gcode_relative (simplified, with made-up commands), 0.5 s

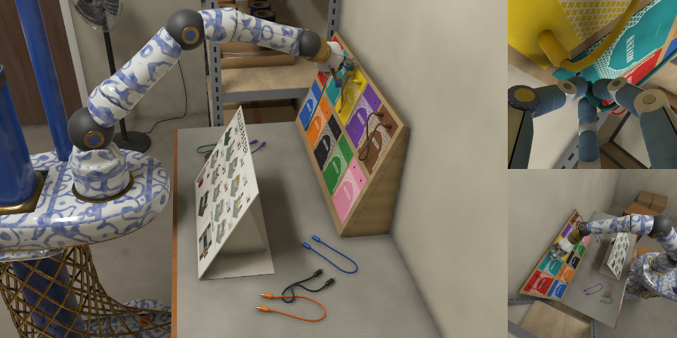R 765 284 335, 57 63 -52, -80 57 -19, 9, tips 0 -14 146, 8 5 147, -15 3 148. Base. Camera 329 -1131 963, 10 81 -57, 99 -12 -1

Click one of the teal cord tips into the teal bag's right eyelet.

G91 G1 X5.8 Y1.1 Z-1.6 A0.0 B0.0 C0.0 S0.0
